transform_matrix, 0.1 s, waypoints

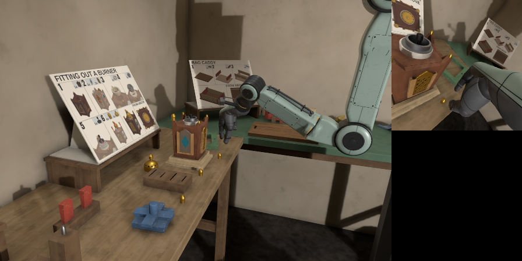R 525 -128 95, 12 0 -99, 52 -85 6, 14, tips 19 33 148, 20 80 150, 8 52 90, -13 48 79. Base. Camera 307 937 455, 29 -91 -30, -95 -31 2
matrix: 0.847 0.517 0.120 0.525 0.520 -0.854 0.003 -0.128 0.104 0.059 -0.993 0.095; gripper: 0.014; thumb: 0.019 0.033 0.148; index: 0.020 0.080 0.150; middle: 0.008 0.052 0.090; ring: -0.013 0.048 0.079
base: 0.000 0.000 0.000

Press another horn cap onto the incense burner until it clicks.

matrix: 0.886 0.425 0.183 0.525 0.428 -0.903 0.023 -0.130 0.175 0.058 -0.983 0.059; middle: 0.008 0.051 0.088; ring: -0.013 0.049 0.078
base: -0.001 0.000 0.000
